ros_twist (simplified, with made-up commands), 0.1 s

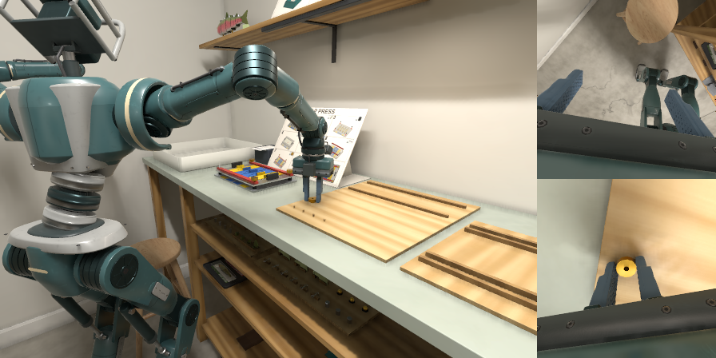R 239 -595 24, 0 0 -100, -16 -99 0, 24. L 365 370 236, 0 0 -100, 0 -100 0, 110. Base. Camera -602 -726 327, 92 29 -28, 29 -96 -3

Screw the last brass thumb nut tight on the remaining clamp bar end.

right_twist: {linear: {x: 0.000, y: 0.000, z: 0.077}, angular: {x: 0.00, y: 0.00, z: 0.00}}
right_gripper: {position: 0.016}
left_twist: {linear: {x: 0.000, y: 0.000, z: 0.000}, angular: {x: 0.00, y: 0.00, z: 0.00}}
left_gripper: {position: 0.110}
cmd_vel: {linear: {x: 0.000, y: 0.000}, angular: {z: 0.00}}
